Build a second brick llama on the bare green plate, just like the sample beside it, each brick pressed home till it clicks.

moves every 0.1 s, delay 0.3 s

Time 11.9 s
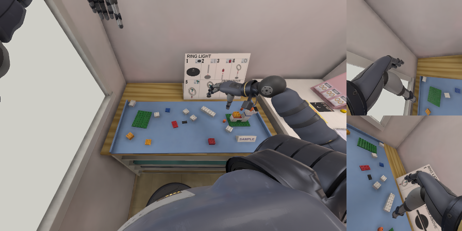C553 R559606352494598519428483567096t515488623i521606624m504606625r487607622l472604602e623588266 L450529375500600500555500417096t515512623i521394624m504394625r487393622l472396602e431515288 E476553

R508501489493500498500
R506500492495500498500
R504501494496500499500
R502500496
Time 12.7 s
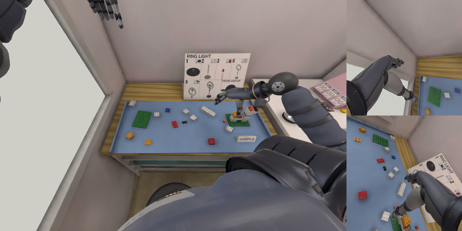C553 R566608342500600500427500568096t515488623i521606624m504606625r487607622l472604602e624586264 L450529375500600500555500417096t515512623i521394624m504394625r487393622l472396602e431515288 E476553

R500510500e500511501 L500511500e500511500
R500519500e500519501 L500519500e500519500
R500523501e500522501 L500523500e499523500
R500523501e500522500 L500523500e499523500
R500519500e500521501 L500519500e501520500
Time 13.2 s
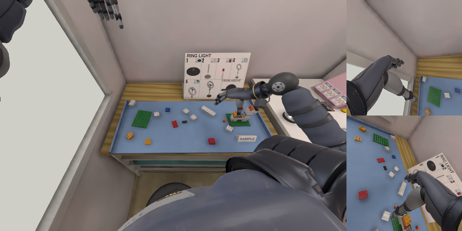C553 R566608342500600500427500568096t515488623i521606624m504606625r487607622l472604602e624588264 L450530375500600500555500417096t515512623i521394624m504394625r487393622l472396602e431516288 E476553

R500511499e500514501 L499511499e502512500
hold
hold
hold
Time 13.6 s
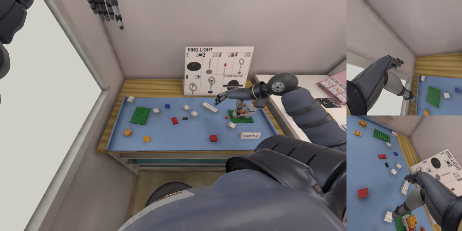C553 R566608342500600500427500568096t515488623i521606624m504606625r487607622l472604602e624587264 L451530375500600500555500417096t515512623i521394624m504394625r487393622l472396602e431515288 E476553

L500501500
hold
hold
Ri501500500r500492501l500499501
